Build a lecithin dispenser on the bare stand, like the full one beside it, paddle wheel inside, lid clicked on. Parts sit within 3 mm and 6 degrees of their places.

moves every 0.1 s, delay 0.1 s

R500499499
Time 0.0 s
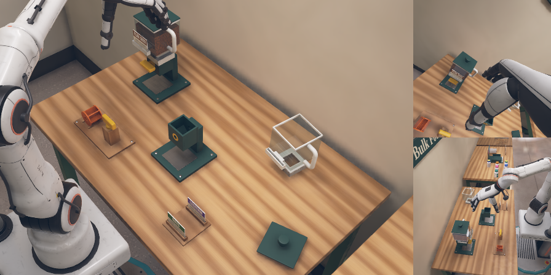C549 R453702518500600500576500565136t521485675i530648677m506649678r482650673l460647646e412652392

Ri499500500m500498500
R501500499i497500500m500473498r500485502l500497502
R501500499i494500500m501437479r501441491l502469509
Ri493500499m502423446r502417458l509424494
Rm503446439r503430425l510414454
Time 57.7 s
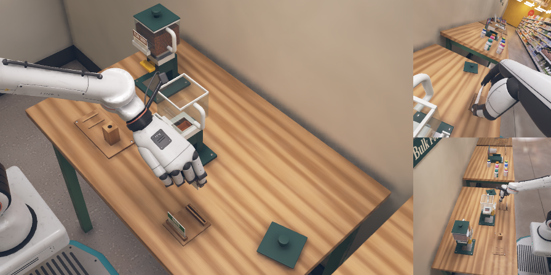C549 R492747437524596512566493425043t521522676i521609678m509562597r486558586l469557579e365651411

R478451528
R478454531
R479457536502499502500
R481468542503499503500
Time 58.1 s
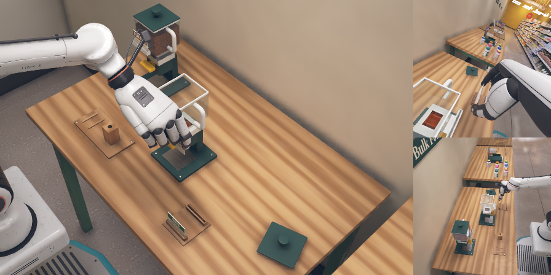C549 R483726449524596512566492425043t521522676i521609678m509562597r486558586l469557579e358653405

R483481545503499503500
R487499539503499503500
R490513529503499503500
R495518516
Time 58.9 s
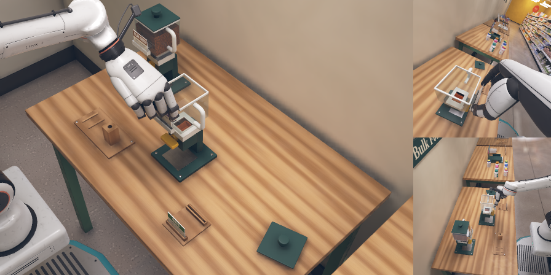C549 R475727470520597517567499426043t521522676i521609678m509562597r486558586l469557578e365652407

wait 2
R500501500
R500502500
R500503500
R500504500
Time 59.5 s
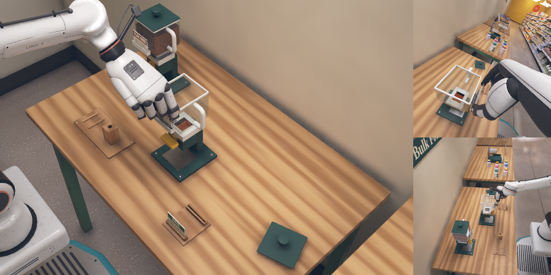C549 R475727470520597517567499426043t521522676i521609678m509562597r486558586l469557578e365652407

R500505500
R500505500
R500505500
R500505499
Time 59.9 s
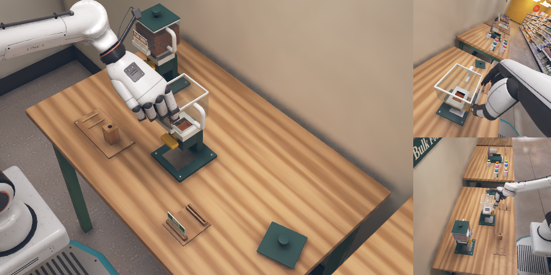C549 R475729470520597517567499426043t521522676i521609678m509562597r486558586l469557578e365652408

R500505499
R500504499
R500504500
R500503500
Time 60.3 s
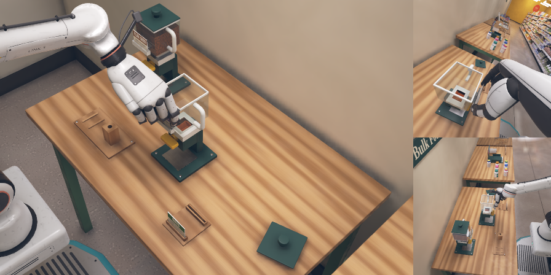C549 R475731470520597517567499426043t521522676i521609678m509562597r486558586l469557578e365652408

R500502500
R500500499
hold
hold
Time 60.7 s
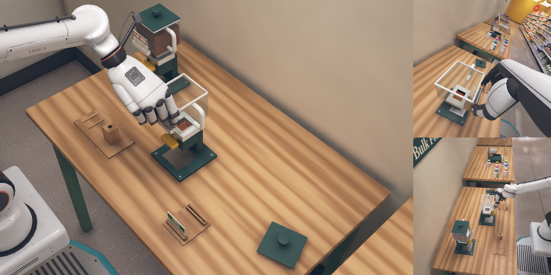C549 R475732470520597517567499426043t522522676i521609678m509562597r486558586l469557578e366651408

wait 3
Rl501500499
R500499500t500502500i501498500
Rt500499500i500501500l500500501
R500499499l500500501
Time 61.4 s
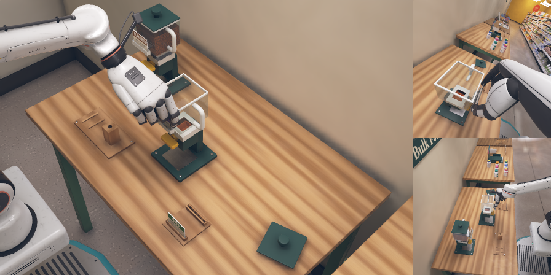C549 R475732470520597517567499426043t522522676i521609678m509562597r486558586l470557578e366651408

Rt500498500i500502500
Rt500498500i500502500
Rt500496500i500503500
Rt500494500i500507500m500500503r500500503l500499502
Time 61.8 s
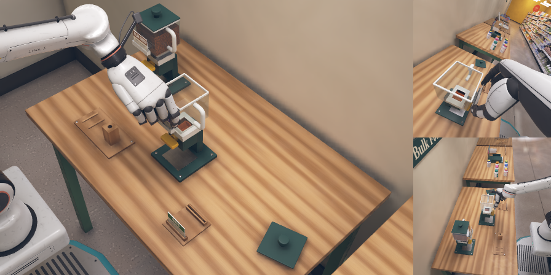C549 R475732470520597517567499426046t521519676i521612678m509562597r486558586l469557579e366652408

Rm500499506l500500502
Rm500500506r500500503l500500502
R500499500i500502500m500500504r500500503l501500502
R500497500m500500502l501500502
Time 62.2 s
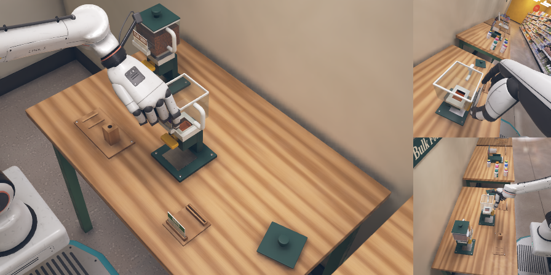C549 R475732470520597517567499426055t521514676i521618678m509562603r486558590l469557581e366652408

R500495500r500500503l501500502
R500488500m500500501l500499502
R500479500r500499502
R501472498
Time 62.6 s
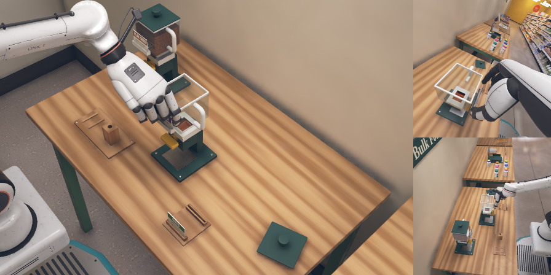C549 R475728470520596517567499426055t521514676i521619678m509562605r486558593l470556584e365652408

R504469496l501500501
R514470489499501501500
R526474479499503502500
R537482470499505503500
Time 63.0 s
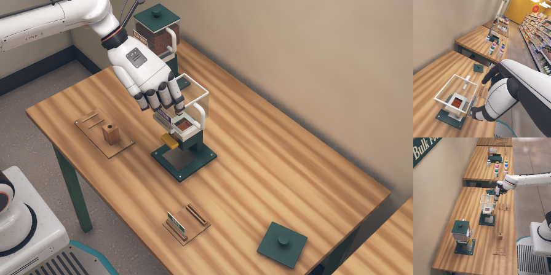C549 R479715467519597516567499425055t521514676i521619678m509562605r486557594l470556585e365652408

R543492465498506503500
R546502463497506503500
R547512463497506503500
R546521465497506502500
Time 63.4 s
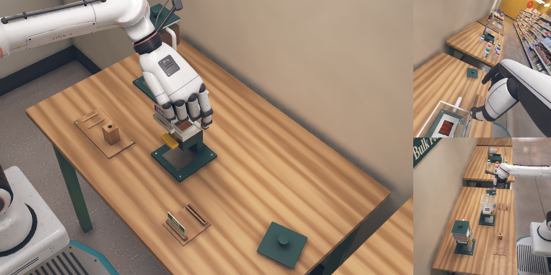C549 R497713452514598512560501420056t521514676i521619678m509562605r486557594l470556585e373651415

R543528466498506501500
R541533468498505501500
R539537470497505501500
R538539471497505502500
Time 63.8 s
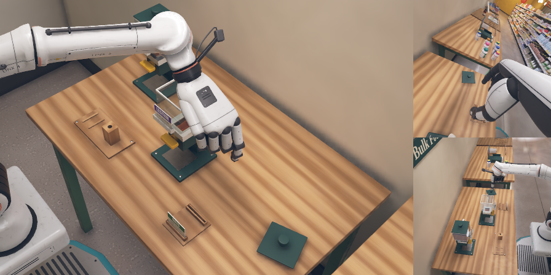C549 R516725437510599509554502416056t521514676i521619678m509562605r486557594l470556585e388653420

R537539472498505502500
R537539472498505501500
R537540472497505501500
R538539471497506501500
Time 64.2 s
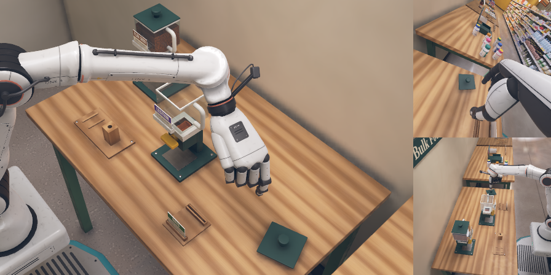C549 R532742425506600505548502412056t521514676i521619678m509562605r486557594l470556585e406659423

R538538470498506501500
R538537470498505501500
R537536471498505502500
R530534478498504501500
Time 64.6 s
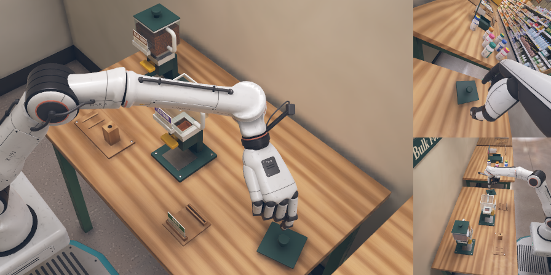C549 R548759411502600502540501409056t521514676i521619678m509562605r486557594l470556585e426671423

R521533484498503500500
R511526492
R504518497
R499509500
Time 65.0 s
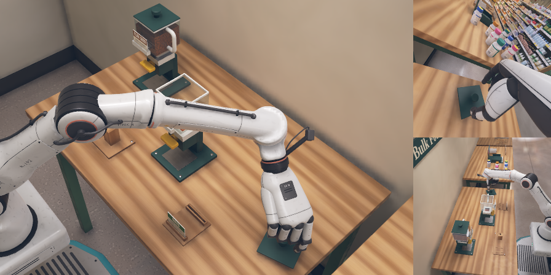C549 R556771405500600501537501407056t521514676i521619678m509562605r486557594l470556585e439683422

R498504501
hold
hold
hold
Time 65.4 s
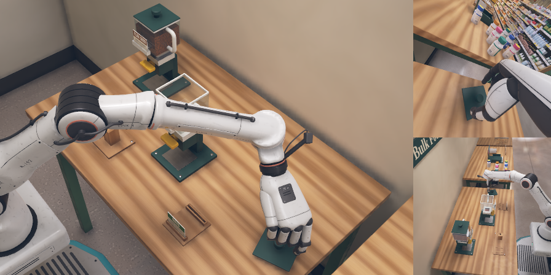C549 R556773405501600500537500407056t521514676i521619678m509562605r486557594l470556585e439683422

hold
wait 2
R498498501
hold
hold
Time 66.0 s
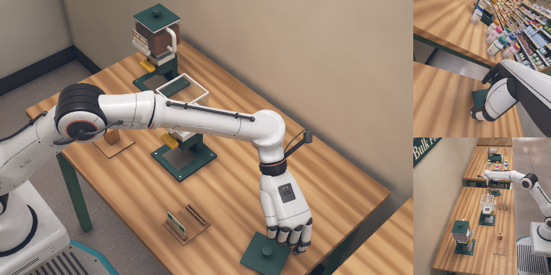C549 R556773405501600500537500407056t521514676i521619678m509562605r486557594l470556585e439683422

hold
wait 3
R493497495500506500500t500506500i500494500
R485496490500512500500t500512500i500488500
R476494484500519500500t500512500i500488500
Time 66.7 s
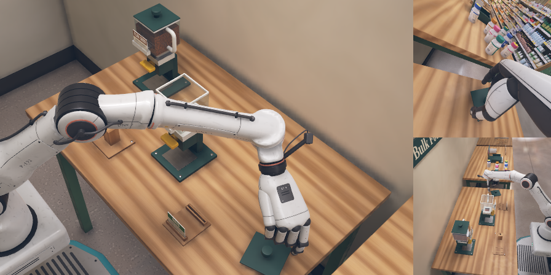C549 R554773404501600500531500405051t522517676i521616678m509562605r486557594l470556585e439683422

R472495482500523500500t500511500i500488500
R479499486500518501500t500509500i500495500
R488504492500510501500t500502500i500495500
R494505497t500502500i500497500
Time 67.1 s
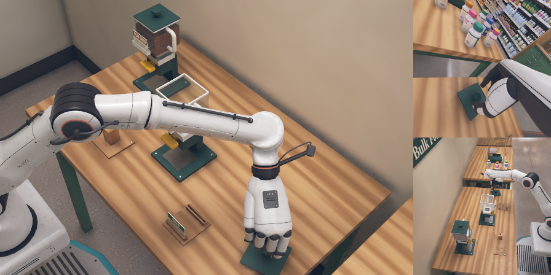C549 R545772398502600501505500400031t522530676i521604678m509562605r486557594l470556585e437681421

R497502499499501501500t499500500i500498500
Rt500503500i500497500m500500497r499501497l500500497
Rt500499500i500499500m500500501r499500500l500499500
Rt500503500i500496500m500500499r500500499l500500499
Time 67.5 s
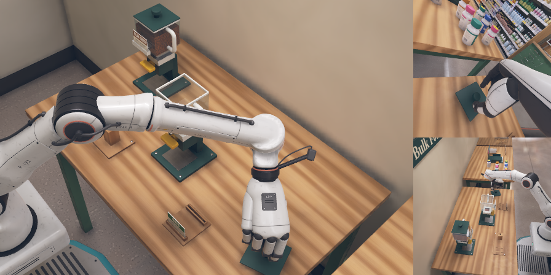C549 R545773397501600500503500400028t521531676i521601678m509562603r486557592l470556583e438682421

Rt500501500i500499500m500500502r500500502l500500501
Rt500503500i500497500m500501500r500501500
Rt500501500i500501500m500500501r500500501
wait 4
R498501499
R498505499
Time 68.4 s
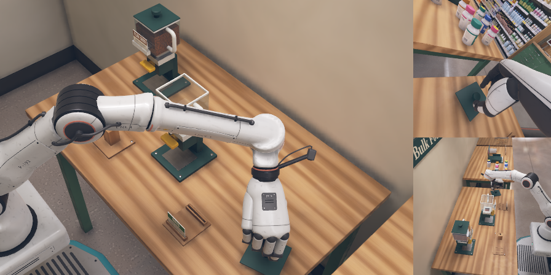C549 R544773397501600500503500400026t521533677i522600678m509562605r486557594l469555584e438682421

R497510499
R496514499
R497515499
R498513499
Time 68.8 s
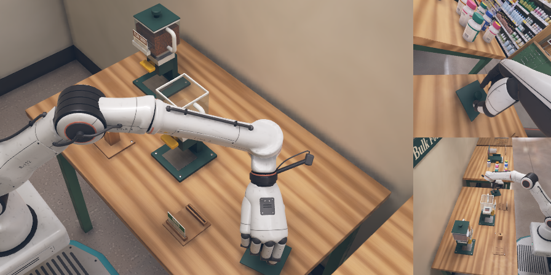C549 R544779397501600500503500400026t521533677i522600678m509562605r486557594l469555584e439683421

R499507500
R498503500
hold
R499500500
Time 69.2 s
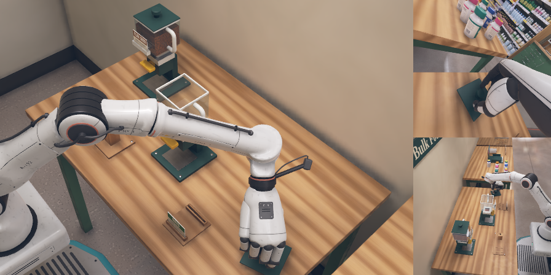C549 R543782397501600500503500400026t521533677i522600678m509562605r486557594l469555584e440684421

R499499500
hold
Rt500502500i500497500
Rt500505500i500495500
hold
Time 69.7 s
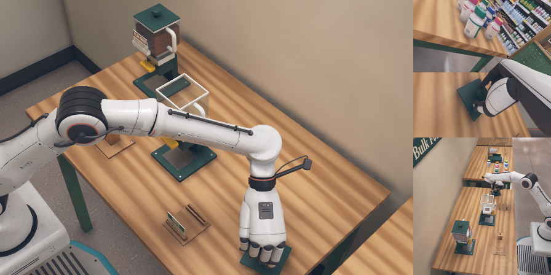C549 R544782397501600500503500400025t521534677i522599678m509562605r486557594l469555584e440684421

Rt500504500i499495500
Rt500504500i500495500
Rt500504500i500495500
Rt500504500i500494500
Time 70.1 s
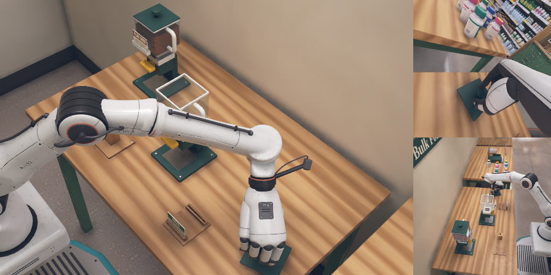C549 R544782397501600500503500400016t522540677i522593678m509562605r486557594l469555584e440684421

Rt500504500i500495500
Rt500499500i500498500
Rt500506498i501494498m500500499r500500499l501500499
Rt501512497i502488496m500500496r500500496l501501496
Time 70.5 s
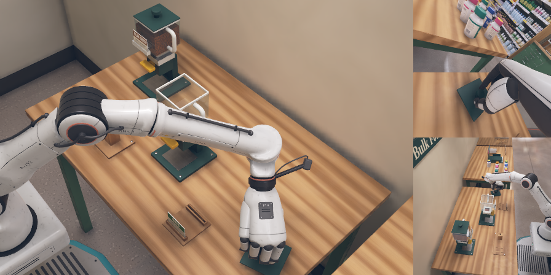C549 R544782397501600500503500400013t522541677i522589679m509562605r486557594l469555584e440684421

Rt501517495i502485495m500500495
Rm500500495r500500496l501501496
Rt501516496i502485496m500500495r500500496l501501497
Rm500500496r500500496l501501497
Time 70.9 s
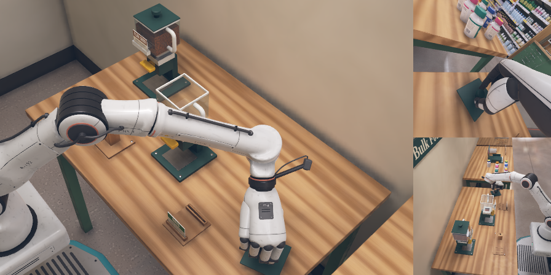C549 R543782397501600500503500400011t521543676i522588678m509562600r486557589l470557580e440684421

Rt502516496m500500496r500501496l500501497
Ri502485495m500500496r500501496l500501497
hold
R499496500m500500496r499501496l500501497
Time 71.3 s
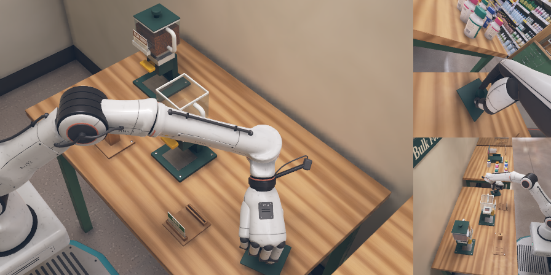C549 R544782397501600500503500400011t521543676i522588678m510562594r486558584l470558576e440684421

R499492501
R496483504501499500500m500501497r499502498l500501498
R492473509501496500500
R486461518500492500500m499502498r500502499
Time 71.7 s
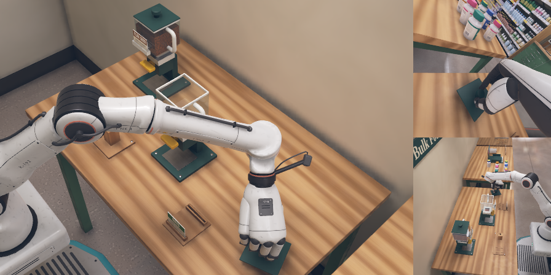C549 R543777398501600500504500400011t521543676i522588678m510563590r486559581l469559573e438682421

R481454526500488500500
R477451530500486500500
R476452530501486501500
R476452532501485501500
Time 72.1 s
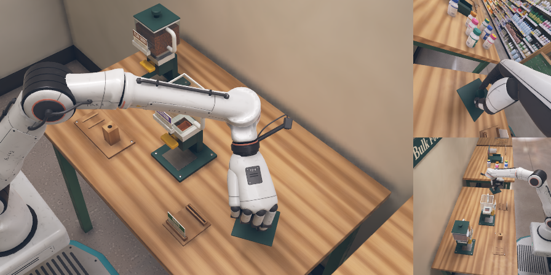C549 R535758409501600500522500403012t521543676i522588678m509564589r486560580l469559573e425670423

R476451533501485501500
R475451533501485501500
R474452533501485501500
R473454534500484501500
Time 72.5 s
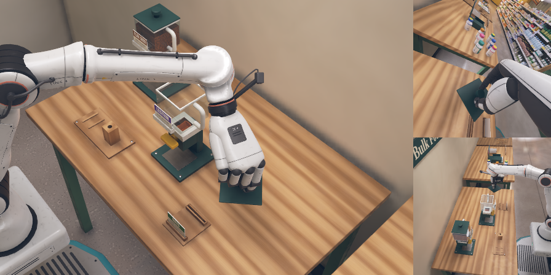C549 R524738424500600501544501410012t521543676i522588678m509564589r486560580l469559573e408660424

R474456535500484500500
R473457537501484500500
R472459538501483501500
R471462541501482501500
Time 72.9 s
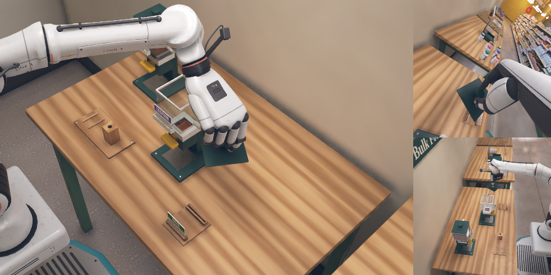C549 R513719439501600501564500423012t521543676i522588678m509564589r486560580l469559573e393654422

R471467543501482501500
R470473547500482500500
R468478550500481500500
R468487551501481501500
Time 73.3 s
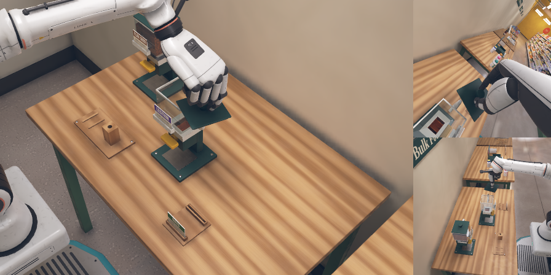C549 R500706459501600500582499443012t521543676i522588678m509564589r486560580l469559573e383652420

R470495551501481501500
R476506542501484500500
R482513531501489500500
R490517518501494501500
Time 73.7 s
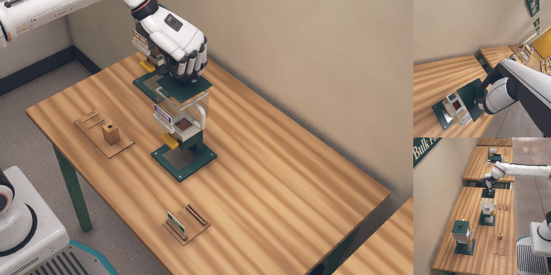C549 R489705478501600499594499466012t521543676i522588678m509564589r486560580l469559573e377652419

R497514506
R500509500
R500503499
R500501499501500500500
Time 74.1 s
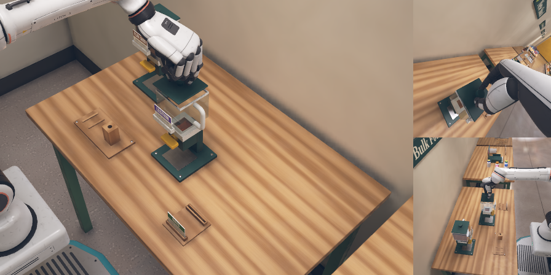C549 R487711481500600499595500469012t521543676i522588678m509564589r486560580l469559573e377651419

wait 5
R500499499
hold
hold
R500499499
hold
hold
R500500499
